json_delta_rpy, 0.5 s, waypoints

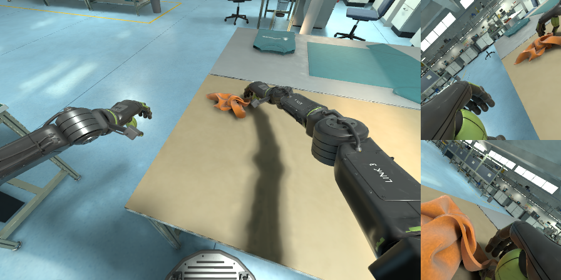R 781 -180 823, 41 18 -90, 83 34 45, 24, tips 15 28 124, 21 68 126, 4 67 125, -13 68 122, -27 70 109. L 519 223 919, 33 -8 -94, -91 24 -34, 50, tips 15 -15 125, 21 -79 125, 4 -80 126, -13 -80 121, -27 -82 109. Base. Head 0 50. Camera 100 0 1338, 64 0 -77, 0 -100 0

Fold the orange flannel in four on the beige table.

{"right": {"position": {"x": 0.2, "y": 3.4, "z": -0.4}, "rotation": {"roll": -2.9, "pitch": 5.8, "yaw": -3.2}, "grip": 0.28, "thumb": {"thumb_x": -0.5, "thumb_y": -3.0, "thumb_z": 0.0}, "index": {"index_x": 0.0, "index_y": 0.1, "index_z": 0.0}, "middle": {"middle_x": 0.0, "middle_y": -0.3, "middle_z": 0.2}, "ring": {"ring_x": 0.0, "ring_y": 0.1, "ring_z": 0.0}, "little": {"little_x": 0.3, "little_y": 0.2, "little_z": -0.1}}, "left": {"position": {"x": 0.5, "y": 1.4, "z": -0.8}, "rotation": {"roll": 0.0, "pitch": 0.1, "yaw": 0.0}, "thumb": {"thumb_x": 0.1, "thumb_y": 0.2, "thumb_z": 0.0}, "index": {"index_x": 0.0, "index_y": 0.1, "index_z": 0.0}, "middle": {"middle_x": 0.0, "middle_y": 0.3, "middle_z": 0.0}, "little": {"little_x": 0.1, "little_y": -0.2, "little_z": 0.0}}, "base": {"forward": 0.0, "left": 0.1, "turn_left": 0.0}}
